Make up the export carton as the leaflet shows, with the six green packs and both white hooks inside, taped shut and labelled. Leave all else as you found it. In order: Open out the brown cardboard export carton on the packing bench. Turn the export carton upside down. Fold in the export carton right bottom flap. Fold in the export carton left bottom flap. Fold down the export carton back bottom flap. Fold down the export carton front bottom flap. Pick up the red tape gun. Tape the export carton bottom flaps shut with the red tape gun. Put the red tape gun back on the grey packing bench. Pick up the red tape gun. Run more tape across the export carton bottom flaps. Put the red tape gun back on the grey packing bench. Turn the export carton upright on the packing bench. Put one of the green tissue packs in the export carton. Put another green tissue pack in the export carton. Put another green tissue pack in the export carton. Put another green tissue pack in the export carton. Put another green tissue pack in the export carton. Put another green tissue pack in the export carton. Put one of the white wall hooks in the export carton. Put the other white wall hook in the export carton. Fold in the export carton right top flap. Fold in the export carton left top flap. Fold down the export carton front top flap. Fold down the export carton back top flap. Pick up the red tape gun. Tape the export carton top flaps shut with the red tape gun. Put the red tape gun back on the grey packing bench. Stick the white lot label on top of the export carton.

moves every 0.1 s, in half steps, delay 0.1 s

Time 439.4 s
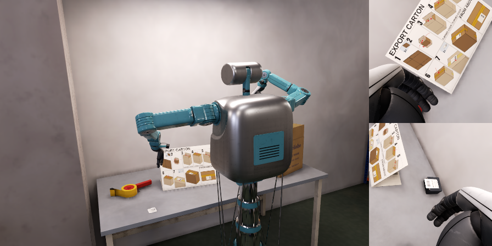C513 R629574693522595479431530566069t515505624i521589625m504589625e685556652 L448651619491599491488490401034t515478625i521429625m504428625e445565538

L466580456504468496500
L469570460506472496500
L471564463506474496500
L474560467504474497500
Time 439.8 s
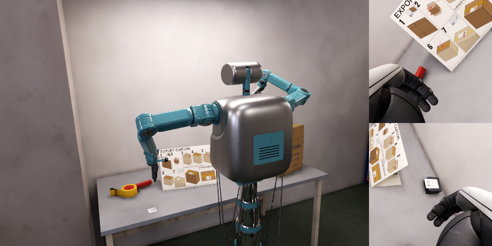C513 R629574693522595479431530566069t515505624i521589625m504589625e685556651 L440669610497600493512494401034t515478625i521429625m504428625e445567539

L473558469504474497500
L478552473504478497500
L482542478504482497500
L489526486503488499500
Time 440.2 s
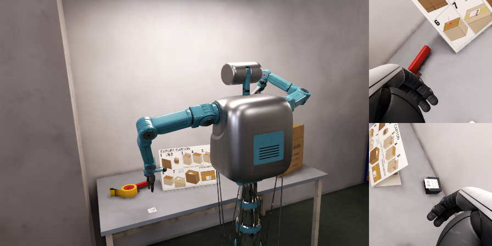C513 R629574693522595479431530566069t515505624i521589625m504589625e685556652 L435681603500600495529495404034t515478625i521429625m504428625e444573542

hold
L498502499
hold
hold
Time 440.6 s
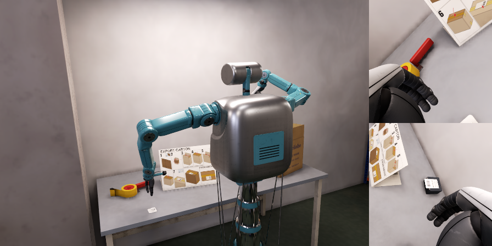C513 R629574693522595479431530566069t515505624i521589625m504589625e685556652 L434685601501600497534496406034t515478625i521429625m504428625e445575542

L499510502
L500524500
L501544498500498500500
L498560499
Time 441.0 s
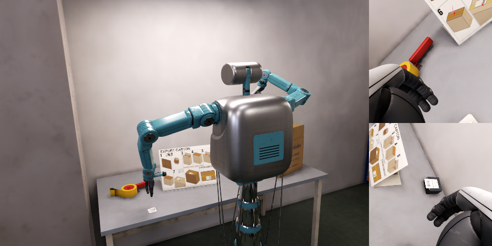C513 R629574693522595479431530566069t515505624i521589625m504589625e685556652 L434687601501600497534496406034t515478625i521429625m504428625e445577543

L500568500
L501568498
L501560498
L501550498502498501500
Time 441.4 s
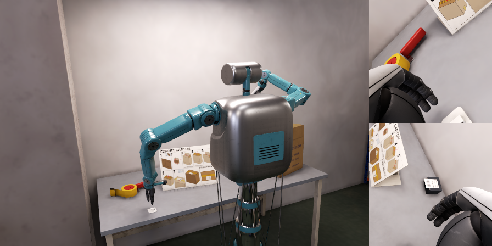C513 R629574693522595479431530566069t515505624i521589625m504589625e685556652 L434701601501600496535496406034t515478625i521429625m504428625e448590546

L500540500
L500534500500500500500
L500524500
L499516497
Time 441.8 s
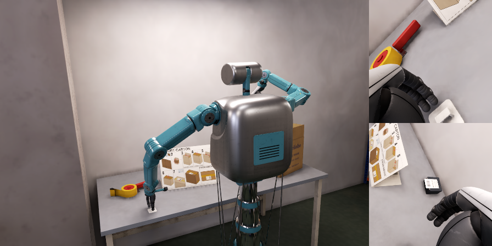C513 R629573693522595479431530566069t515505624i521589625m504589625e685556652 L434710601501600497535497406034t515478625i521429625m504428625e453600545

hold
hold
hold
Lm500500501
Lt500496500i500502500m500502501
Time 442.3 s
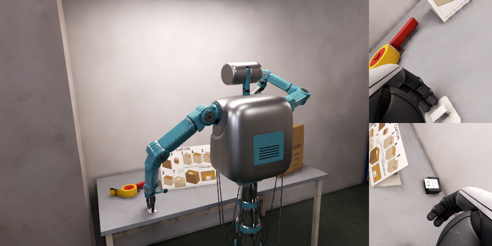C513 R629574693522595479431530566069t515505624i521589625m504589625e685556652 L434712601501600497535497406034t515478625i521429625m504429625e455603544

Lt500494500i500505500m500504501
Lm500505500
Lt500495500i500505500m500505500
Lt500495500i500505500m500505500
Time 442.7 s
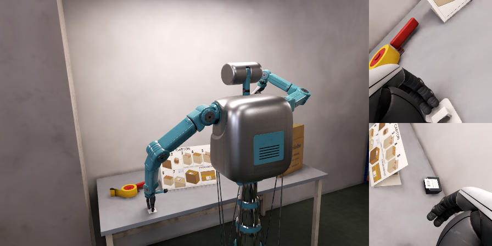C513 R629574693522595479431530566069t515505624i521589625m504589625e685556652 L434712601501600497535497406024t515472625i521433625m504434625e455603544

Lt500495500i500505500m500505500
Lt500501500i500500499m500505500
Li500500499m500505500
Lm500505500
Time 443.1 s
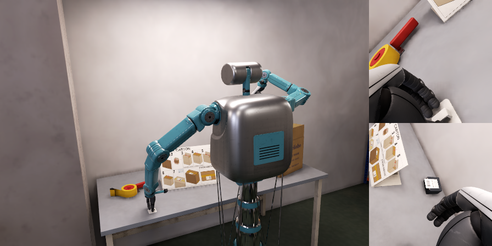C513 R629574693522595479431530566069t515505624i521589625m504589625e685556652 L434712600501600497535497406019t515471625i521434625m504440625e455603544

Lm500505500
Li500499500m500505500
Lm500505500
Lt500496499i499500500m500499500
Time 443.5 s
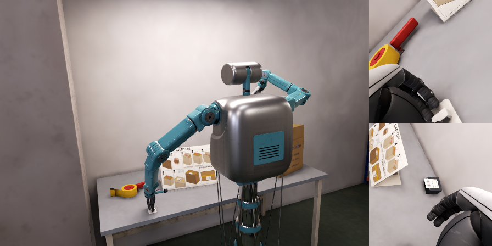C513 R629574693522595479431530566069t515505624i521589625m504589625e685556652 L434712601501600497535497406017t515472625i521434625m504446625e455603544

Lt501492498i499504499m500500499
Lt501489497i500506499m500501499
Lt501489497i500507498
Li500508498m500503499
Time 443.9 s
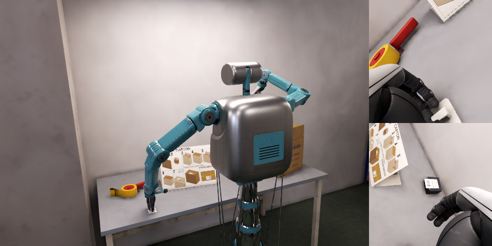C513 R629574693522595479431530566069t515505624i521589625m504589625e685556652 L434712600501600497535497406014t515469624i521433625m504447625e455603544

hold
hold
L501492503
L501480503
L496458503
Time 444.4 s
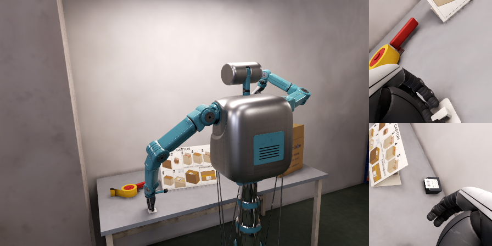C513 R629574693522595479431530566069t515505624i521589625m504589625e685556652 L434712601501600497535497406013t515468624i521433625m504448625e455602545

L498436499
L498414499
L500402500
L502396501t500497500
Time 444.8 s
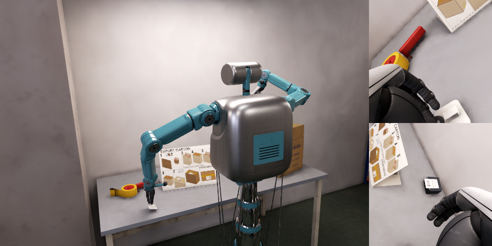C513 R629574693522595479431530566069t515505624i521589625m504589625e685556652 L433699601501600497535497406002t516461622i521440624m504449624e447587545

L502396501t499507503i500496502m500500502
L502434501t499504503i500499502
Lt499501502
Lt500496500i500504500
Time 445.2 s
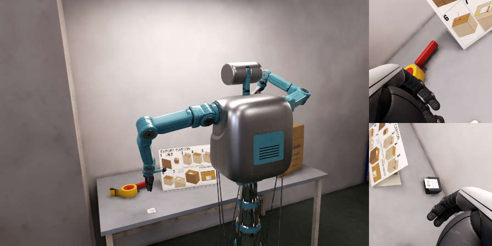C513 R629573693522595479431530566069t515505624i521589625m504589625e685556652 L434679601501600497535497406005t515464624i521438625m504449626e445571540

L500500500t500498500i500504500m500496500
L501510498500502500500t500507500i500497500m500489500
L501526498500504500500t500514500i500490500m500487499
L503550499500506500500t500515500i500487500m500485500
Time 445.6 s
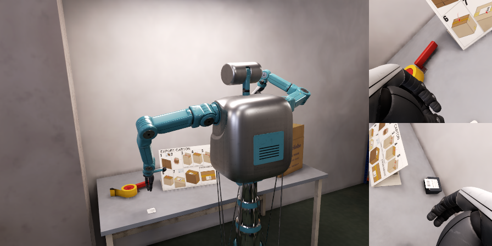C513 R629574693522595479431530566069t515505624i521589625m504589625e685556652 L434680601501600497535497406005t515463624i521441625m504445626e445571540

L503572499500510500500i500491500m500489500
L504584497500510500500i500496500
L504586497500506500500
L502576496
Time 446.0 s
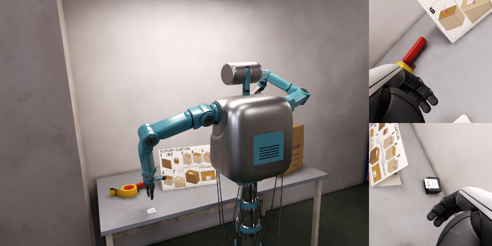C513 R629574693522595479431530566069t515505624i521589625m504589625e685556652 L434694601501600497529497404033t515477624i521429625m504429625e446583543

L501562498
L498548499
L498540499
L497530496
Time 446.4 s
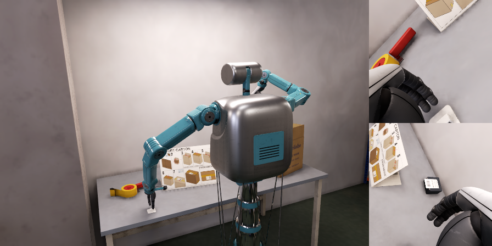C513 R629574693522595479431530566069t515505624i521589625m504589625e685556652 L435708600501600497528496404034t515478624i521429625m504429625e454599542

L496518498
L497510501
hold
hold
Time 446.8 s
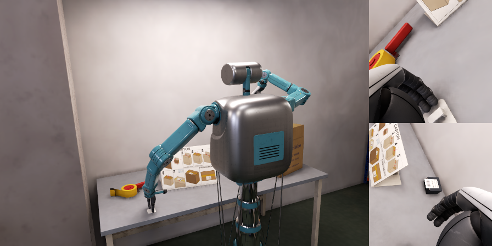C513 R629573693522595479431530566069t515505624i521589625m504589625e685556652 L434712600501600497528497404034t515478624i521429625m504429625e460607539

hold
L501500498
Lt500497500i500502500m500502500
L500500500t500494500i500504500m500505500
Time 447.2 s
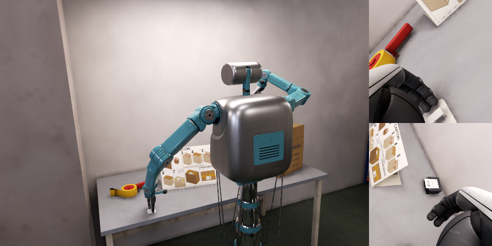C513 R629574693522595479431530566069t515505624i521589625m504589625e685556652 L435712600501600497528497404034t515478624i521429625m504429625e460607539

Li500504500
Lt500495500i500504500m500505500
Lt500496500i500504500m500505500
Lt500496500i500504500m500505500
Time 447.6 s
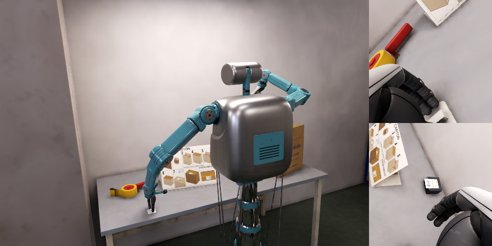C513 R629574693522595479431530566069t515505624i521589625m504589625e685556652 L435712600501600497528497404022t515471624i521434625m504435625e460607539

Lt500496500i500505500m500505500
Lt500495500i500505500m500505500
Lt500495500i500505500m500505500
Lt500495500i500505500m500505500
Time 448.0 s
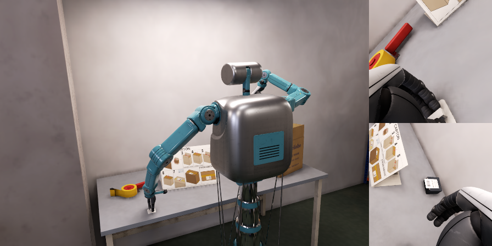C513 R629574693522595479431530566069t515505624i521589625m504589625e685556652 L435712600501600497528497404011t515467625i521440625m504441625e460607539

Lt499500500i500505500m500501500
Lt500496498i500502499m500501499
Lt501491497i500503498m500502498
Lt501487496i500504498m500504498
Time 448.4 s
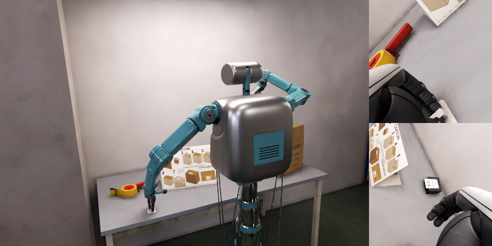C513 R629574693522595479431530566069t515505624i521589625m504589625e685556652 L435712600501600497528497404009t515466625i521442625m504443626e460607539

hold
Lt501490497i499506498
hold
hold
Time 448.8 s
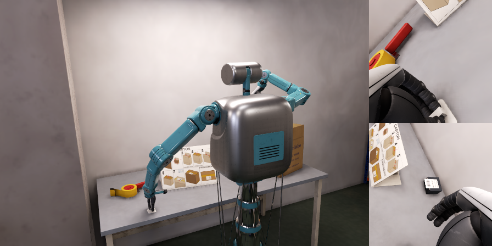C513 R629574693522595479431530566069t515505624i521589625m504589625e685556652 L435712600501600497528497404007t516464624i521442625m504443625e460607539

L500494500
L501484503
L502466505
L500448504
